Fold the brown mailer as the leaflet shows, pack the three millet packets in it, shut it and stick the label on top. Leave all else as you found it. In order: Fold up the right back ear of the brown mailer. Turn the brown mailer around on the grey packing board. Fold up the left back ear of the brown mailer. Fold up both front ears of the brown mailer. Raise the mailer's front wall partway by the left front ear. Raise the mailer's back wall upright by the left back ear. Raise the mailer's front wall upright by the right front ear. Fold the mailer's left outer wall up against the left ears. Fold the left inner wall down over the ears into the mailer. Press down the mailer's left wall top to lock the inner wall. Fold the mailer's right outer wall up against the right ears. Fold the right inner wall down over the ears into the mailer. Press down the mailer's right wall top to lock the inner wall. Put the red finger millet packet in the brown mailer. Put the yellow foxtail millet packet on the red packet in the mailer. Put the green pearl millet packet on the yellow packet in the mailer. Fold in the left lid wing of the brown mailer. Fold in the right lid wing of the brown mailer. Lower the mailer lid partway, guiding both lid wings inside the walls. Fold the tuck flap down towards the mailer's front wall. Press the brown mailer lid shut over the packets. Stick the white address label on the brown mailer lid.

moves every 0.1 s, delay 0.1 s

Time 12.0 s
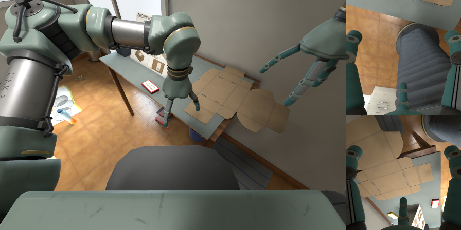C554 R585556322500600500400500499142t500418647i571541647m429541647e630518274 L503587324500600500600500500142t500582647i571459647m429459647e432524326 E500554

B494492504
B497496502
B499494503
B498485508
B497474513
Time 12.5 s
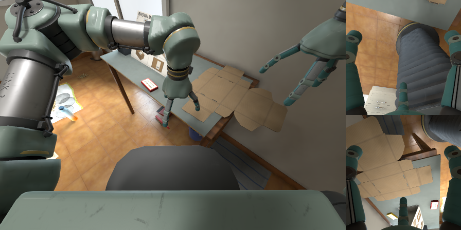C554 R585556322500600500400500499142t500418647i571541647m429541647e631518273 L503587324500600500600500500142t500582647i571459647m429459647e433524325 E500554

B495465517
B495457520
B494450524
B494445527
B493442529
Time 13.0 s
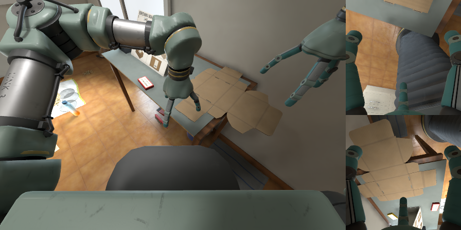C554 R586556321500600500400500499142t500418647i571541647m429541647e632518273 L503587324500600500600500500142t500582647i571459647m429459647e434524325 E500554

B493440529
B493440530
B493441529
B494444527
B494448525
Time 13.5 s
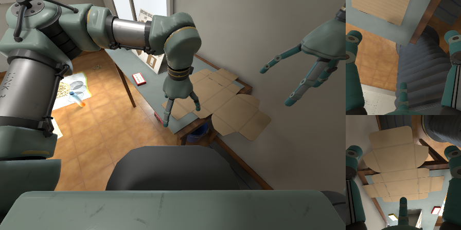C554 R585556321500600500400500499142t500418647i571541647m429541647e631518273 L503587324500600500600500500142t500582647i571459647m429459647e433524325 E500554

B495455523
B495462519
B496471514
B497480510
B499490505
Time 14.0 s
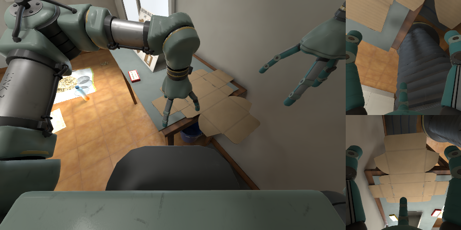C554 R585556321500600500400500499142t500418647i571541647m429541647e630518273 L502587324500600500600500500142t500582647i571459647m429459647e431524325 E500554

hold
hold
hold
hold
hold
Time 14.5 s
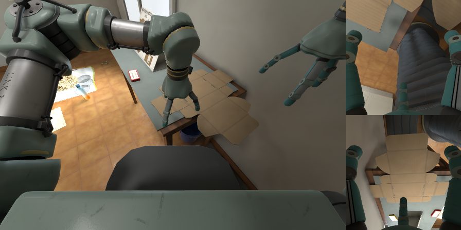C554 R585556321501600500400501499142t500418647i571541647m429541647e631518273 L503587324500600500600500500142t500582647i571459647m429459647e433524325 E500554

hold
hold
hold
hold
hold
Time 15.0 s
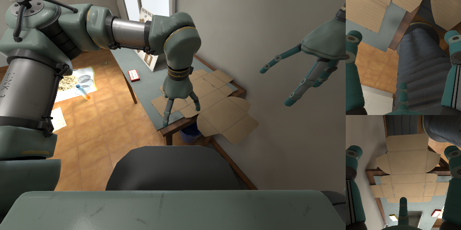C554 R585556321500600500400500499142t500418647i571541647m429541647e631518273 L503587324500600500600500500142t500582647i571459647m429459647e433524325 E500554

hold
hold
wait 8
R497502505500499500500t500505500i496498500m504498500 L500500501501501499500t500495500i495503500m505503500
R495506511500497500500t500512500i490494500m510494500 L501502504501503499500t500488500i489506500m511506500
R492511519500495500500t500511500i490494500m510494500 L502504507502505499500t500488500i490506500m510506500
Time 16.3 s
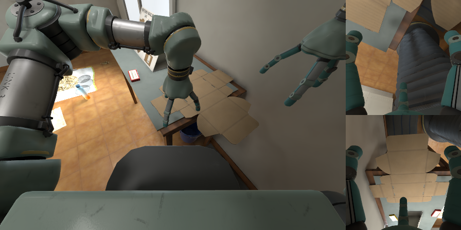C554 R585556322500600500400500499142t500419647i570540647m430540647e631518273 L503587324500600500600500500142t500581647i570460647m430460647e433524325 E500554

R491513524500494500500t500509499i491495499m509495499 L502506509502506498500t500491500i491505500m509505500
R490515527500493500500t500506500i491495500m509495500 L503506510502507498500t500494500i490506500m510506500
R490515527501493500500t500505500i490494500m510494500 L503506511502507497500t500495500i490506500m510506500
R490516527501493500500t500506500i490494500m510494500 L504506511503507498500t500495500i491505500m509506500
R490516527501493500500t500507500i490494500m510494500 L504506510503507498500t500493500i490506500m510506500
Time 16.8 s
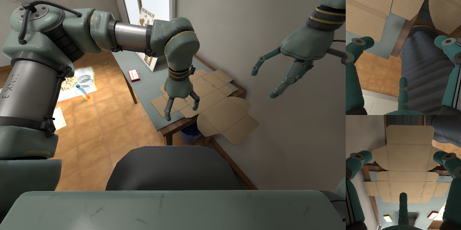C554 R582562332500600499400500490111t500434647i554531647m446531647e627519281 L505590328503600502600497491109t500565647i553469647m447469647e433526325 E500554

R490516527500493500500t500508500i490494500m510494500 L504506510503507498500t500492500i490506500m510506500
R490516527500493500500t500508500i496498500m504498500 L503506510503507497500t500492500i490506500m510505500
R490516528500493500500t500508500i496498500m504498500 L503506510503506497500t500492500i490506495m510506495
R489516528501493500500t500508500i497498500m503498500 L503506510503506497500t500491500i490506491m510506491
R489515528501493500500t500497500i498499500m502499500 L503506510502507498500t500491500i489506487m511506487
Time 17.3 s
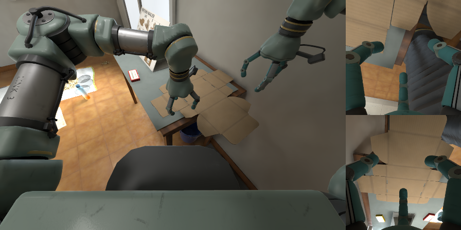C554 R578570344500600499402500480086t500446647i543525647m457525647e622521290 L507593333507600506598495481079t500554647i539478646m461478646e433528326 E500554

R490515527501493500500t500504500i489494499m511494499 L504507510502507498500t500490496i490506490m510505490
R490515527501493500500i499500500m501500500 L504507510502507498500t500488491i495503494m505503494
R490516527501493500500t500505500 L504507510503506498500t500488488i497502498m503502498
R490516527501493500500t500503500i504502500m496502500 L503507510503506498500t500488490i497501500m503502500
R490516527500493500500 L502508509503506498500t500491496i497501499m502501499
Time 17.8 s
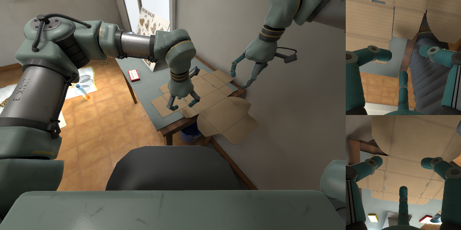C554 R574577357500600500405500470075t500452647i538522647m462522647e615524299 L509596338510599508595493471048t500537639i526485633m474485633e433531327 E500554

R490515527500493499500 L503508509502506497500t500497502i491505496m509505496
R490516527500493499500 L503509509502506497500t500504502i500501500m501500500
R490515528501493500500 L503509508502506498500t500501497
R490516528501493500500 L502510507502505498500t500498496i504498502
R490515527501493500500 L502511506502504499500m498499501
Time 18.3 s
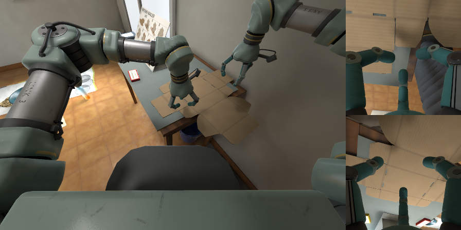C554 R571584368500600499408500461077t500453647i540523647m460523647e607527308 L511600342514598510592491463037t500532636i521488631m479488631e433535327 E500554

R490516527501493500500 L501512505502504499500t500497499
R490516527501493500500 L501512504501503499500t500497499i499500499m501501499
R490517526501493500500 L501512503501502499500t500499500i500499500m499500500
R490519524500493500500 L500513502
R491521523500494500500 L500513500501501499500m499500500
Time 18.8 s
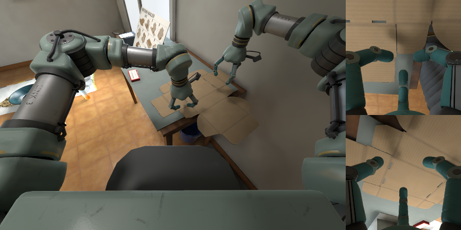C554 R567592381500600500413500450077t500453647i540523647m460523647e596532316 L512606345516598511590490457038t500527632i523487632m477487632e433539328 E500554

R493525519500495500500 L499513499
R494528514501496500500 L499513499
R496531508 L499513499
R497531503 L499513499
R499526501 L500511499
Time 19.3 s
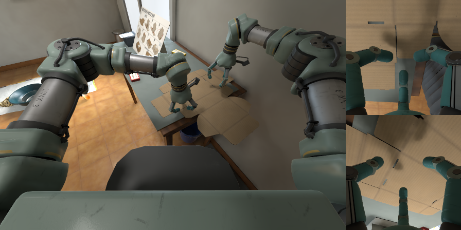C554 R564604389500600500417499444077t500453647i540523647m460523647e587540322 L512612345517598512589490456039t500527632i523486632m476487632e433543328 E500554

R499519499 L500508499
R499510498
R499504498
hold
hold
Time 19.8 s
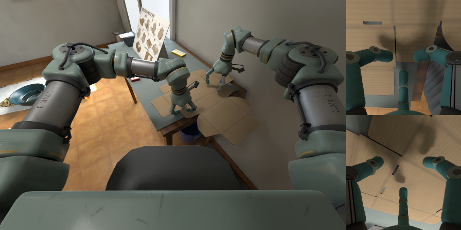C554 R564612390500600500417500444077t500453647i540523647m460523647e587545323 L512616345517598512589490456039t500527632i523486632m476487632e434545328 E500554

hold
hold
hold
R500498498 L498498498
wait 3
L499498499
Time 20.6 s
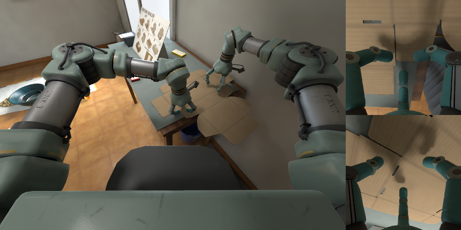C554 R564612390500600500417500444077t500453647i540523647m460523647e587545323 L512616345517598512589490456039t500527632i523486632m476487632e433545328 E500554

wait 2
R499505498
R499512498 L499498499
R499515498
R499512498 L499500499
R499508498 L500507499
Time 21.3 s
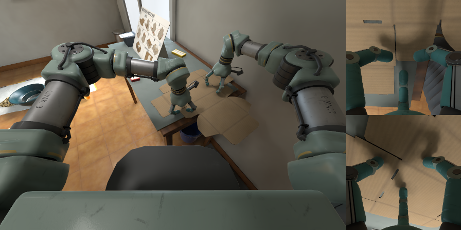C554 R564616390500600500417500444077t500453647i540523647m460523647e587547323 L512615345517598512589490456039t500527632i523486632m476487632e433545328 E500554

R499505498 L501514500
L505513503
L509507506
L512501508
Ri500501501 L513499508
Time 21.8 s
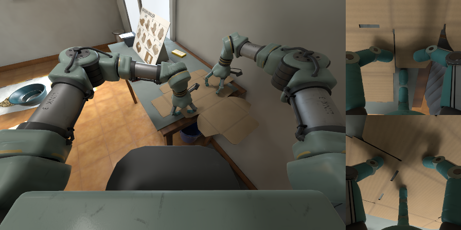C554 R564617390500600500417500444077t500453647i540523646m460523646e586548324 L514620347517598512589490456039t500527632i523486632m476487632e435548329 E500554

L509496506
L507493504m503501500
Rm500501501 L505490503m507503499
L504487503m509504498
Ri501502502m499502501 L504483503m511506496
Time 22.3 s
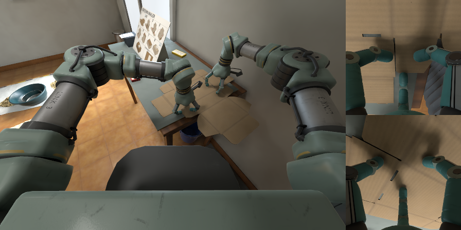C554 R564617390500600500417500444076t500453647i540522646m460522646e586548324 L517618349517598511589490456045t500528632i523486632m469482635e439547330 E500554

L505481504m513507495
Ri500503502 L508478505m515507494
Ri501504501 L511477507m516508494
L516477511m517509493
Rm500502500 L520480513t500497500i498502500m506503499
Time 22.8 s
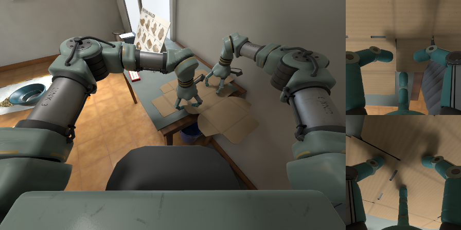C554 R565617391500600500417500444076t500453647i539522647m459523647e586548324 L519610350517598511589490457042t500528632i523486632m472484633e441542330 E500554

L523484516t500497499i496503498m503502500
L525490517t500495498i494504497m501500500
Ri501503501 L526498518t500496498i494503497m502501500
L527504517t500496499i495503499
L525511516t500497500i496502499m502500502
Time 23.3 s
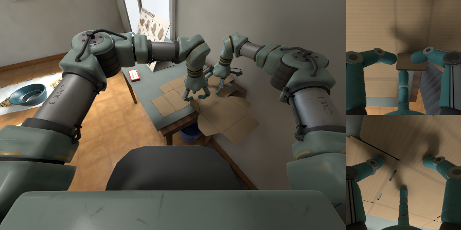C554 R564617391499600500417499444078t500453647i540524647m459525647e586548324 L529604357517598512589490456027t500522631i517490630m480489627e451539329 E500554

Rm500500499 L522517514t500496499i496503499m501500502
Ri502502500m500499499 L518522512t500495499i495503498m501501502
L514522510t500497500i497502500m501500501
Ri502501500m500499500 L510520507t500499501i500500501m500500502
L506518504t500499501i500500502m500500502
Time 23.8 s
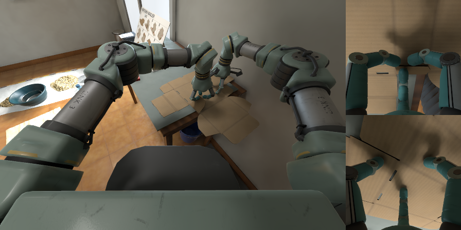C554 R564617390500600499417500444078t500453647i540524646m460524646e586548324 L537612363517598512589490456017t500517630i512493629m483490629e462544328 E500554

L504514502t500503502i505497503m500500504
Rm500499501 L501510501i505497503m500500504
Ri501500501 L500506500m499499504
L499503499
Lm499499502
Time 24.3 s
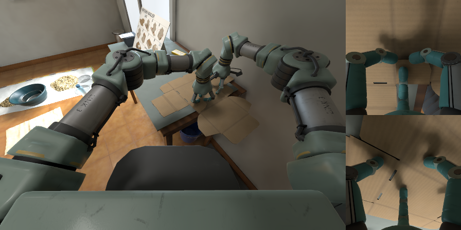C554 R564617390499600500417500444077t500453647i541524646m460523646e586548324 L539617364517598512589490456023t500519632i517490632m483490633e465549327 E500554

R500504498t500501500 L499498499
Ri501500502 L497490498
L495481496m499500500
L492475494
Ri501500501 L488475492t500502500i502499500m497499499
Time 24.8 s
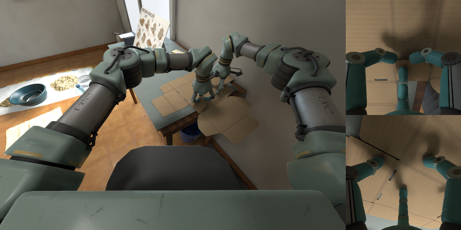C554 R564617390499600500417499444077t500454647i540524647m460523647e586548324 L538614363517598512589490456024t500520632i517490632m483490634e464547327 E500554

L485476489m497498499
L481479486499500501500t500501500i501499500m498499499
L478490480497500504500m500500499e482494502
Ri501500501 L477501476495500507500t500495500i496502500m505503499e487497501
L484512477494500509500
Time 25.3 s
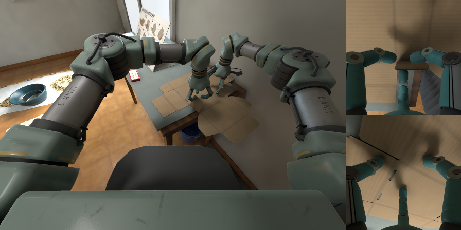C554 R564617390499600499417499444076t500454647i540523647m460523647e586548324 L531606358515598511590491456028t500521632i519489633m480489633e457540328 E500554

L491516483493500510500t500496500i496503500
L497515489493500510500t500496500i496503500m504502500
L498510494494500509500t500500499i498501499m502501499
L498505497496500506500t500496497i492504495m508504495
Rm499501500 Lt500500499i498501499m502501499
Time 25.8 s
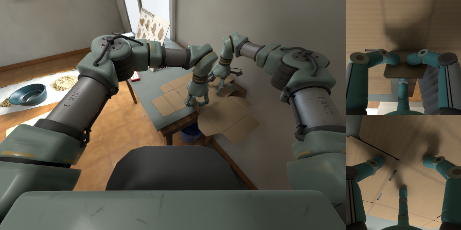C554 R564617390499600499417499444076t500454647i540524647m460523647e586548324 L527612352501600501590499457015t500516632i513493632m486492632e460541328 E500554

Rt500499500 Lt500496498i494503496m505503497
Lt500494497i492505495m508505495
hold
Lt500496499i494503497m506503497
Lt500504503i499498504m497498503
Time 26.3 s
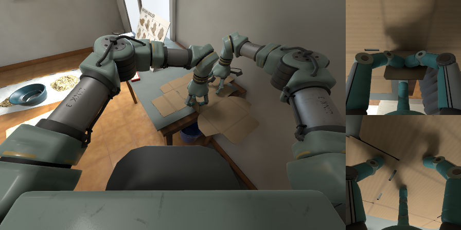C554 R564617390499600499417499444077t500453647i540524647m460523647e586548324 L527612352500600500590500457003t500511629i507498628m491495629e462541328 E500554

Rm500501500 L499500501i499498504
Ri502499500 L500501501500501500500i498499503
L500501501i497500501
Lt500497499i497501498m504502498
Lt500491495i491504492m511506492
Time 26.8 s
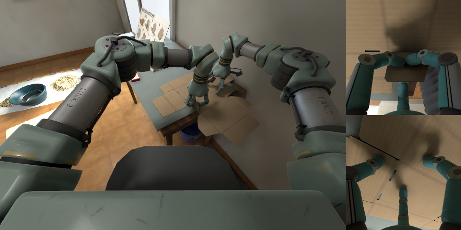C554 R564617390499600500417499444077t500453647i540524646m460523646e586548324 L527613352500600500590500456007t500515632i506497632m488493632e462541327 E500554

Lt500487492i486508486m516510487
Ri501499501 Lt500489492i485507485m516509486
Lm515508487
Rt500501500 L499498499
R500496499 Lt500491494
R500485499
R501469499
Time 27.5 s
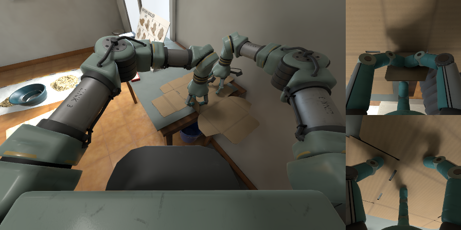C554 R564617390499600500417499444077t500454647i541524646m460524646e586548323 L527613352500600500590500456001t500509630i506499631m490495631e462541327 E500554

R501455499i499500500m500499500
R501454499t500499500
R500461499
R499475499
hold
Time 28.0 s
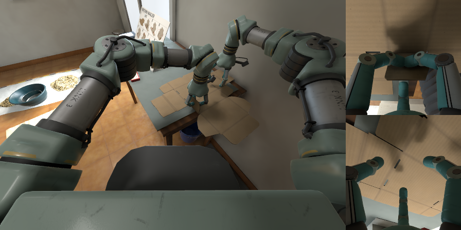C554 R565602390500600500417500444077t500454647i541523647m459523647e586539322 L527613352500600500590500456001t500509630i506499631m490495631e462541327 E500554

hold
R499498498
hold
hold
L494496498500502500500
L487494497500505500500
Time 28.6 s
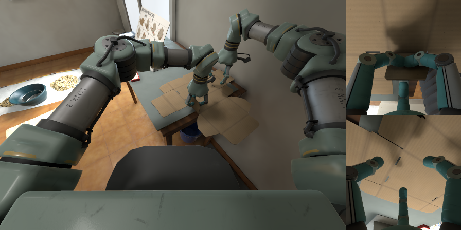C554 R565599391500600500417500444077t500453647i541523647m460523647e585537322 L527613352500600500590500456001t500509630i506499631m490495631e462541327 E500554

L474494495500511500500
L462496493500515500500
L454498492500517500500
L451498493500517500500
L451498493499516500500
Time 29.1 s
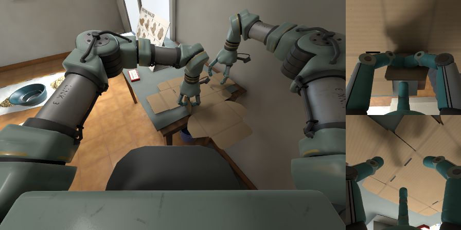C554 R565599391500600500417500444077t500453647i541523647m460523647e585537322 L516612350500600500582500443001t500509630i506499631m490495631e450538328 E500554

L451499493499515500500
L451499494499514500500
L451499495500515500500
L451498495500515500500
L451498495500515500500
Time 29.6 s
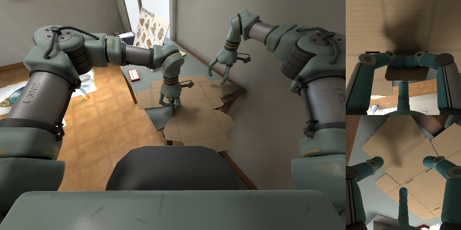C554 R565599391500600500417500444077t500453647i541523647m460523647e586537322 L496611348500600500567500426001t500509630i506499631m490495631e430536327 E500554

L451499496500515500500
L453499497500515501500
L461499497500512501500
L472498497499509501500
L484498498
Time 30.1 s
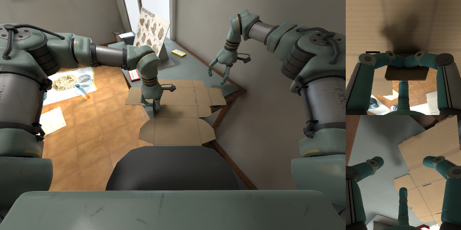C554 R565599391500600500417500444077t500453647i541523647m460523647e586537322 L476612347500600500549500413001t500509630i506499631m490495631e412533322 E500554

hold
L498499499
hold
hold
hold
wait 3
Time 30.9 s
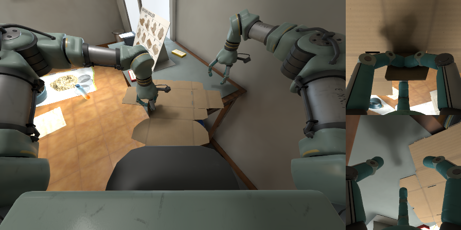C554 R565599391500600500417500444077t500453647i541523647m460523647e586537322 L472612347500600500545500411001t500509630i506499631m490495631e409533320 E500554

L501501499
L500503499t500494495i488505490m512506491
L500503499t500498498i496502497m504502497
Lt500501500i501500500m499500500
Lt500502500i502499500m498499500
Lt500503500i503498500m497498500
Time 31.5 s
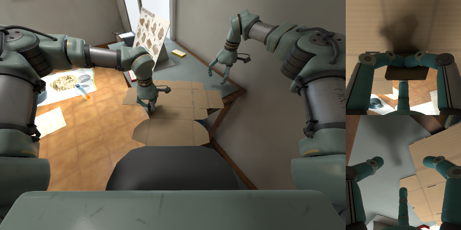C554 R565599391500600500417500444077t500453647i541523647m460523647e586537322 L472613347500600499545500411002t500510630i506499631m490495631e410534320 E500554

Lt500504500i504498500m497498500
Lt500505501i508494501m495497501
Lt500505501m497498501
Lt500503502i505495501
L500499499501500499500m499499501
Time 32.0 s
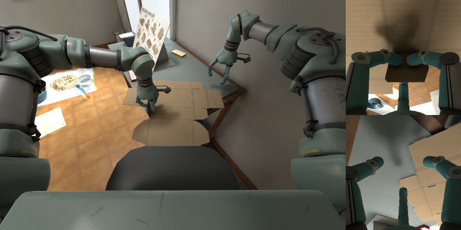C554 R565599391500600500417500444077t500453647i541523647m460523647e586537322 L472613347500600499545500411016t500516631i513494631m485492631e410534321 E500554

L500497499t500505501i504497501m497498501
L500489499t500510501i508495501m492495501
L500478499500500500500
L500465499t500505500
L499458499
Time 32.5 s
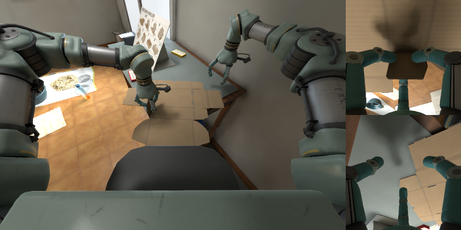C554 R565599391500600500417500444077t500453647i541523647m460523647e586537322 L472610347500600500545500411033t500526633i521488633m479488633e409532320 E500554

L499461498
L499469498
L500481498
hold
L500497499
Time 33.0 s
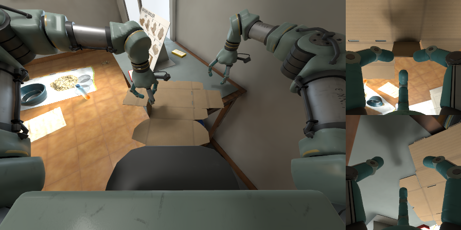C554 R565599391500600500417500444077t500453647i541523647m460523647e586537322 L472596347500600500545500411038t500527633i523487633m477487633e409523317 E500554

hold
hold
Rt500498500i501501500m499501500
Rt500490502i508505502m491505502
Rt500480503i520512502m481511502
Rt500471500i525515500m474515500
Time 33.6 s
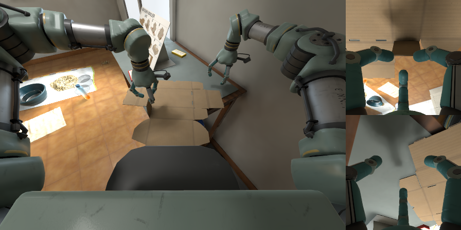C554 R565599391500600500417500444089t500447648i545526648m455526648e586537322 L472595347500600500545500411038t500527633i523487633m477487633e409523317 E500554

Ri522513498m479512499
Rt500487498m487508498
Rt500493498
Rt500495499m498501499
hold
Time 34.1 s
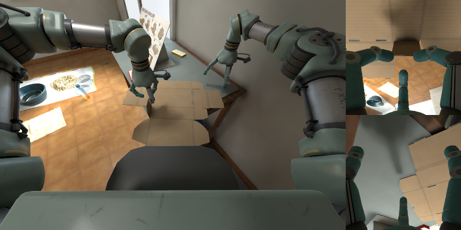C554 R565599391500600500417500444142t500419647i571541647m430541647e586537322 L472595347500600500545500411038t500527633i523487633m477487633e409523317 E500554

Rt500499500
R498498496500501500500t500513500i493496500m507496500 L500499500500499500500
R496498492500503500500i490494500m510494500 L502498502499496498500
R494497486500505501500t500511499i491495499m510494499 L504498505498492497500
R492497481499507502500t500507499i492495499m509495499 L506498507497489495500
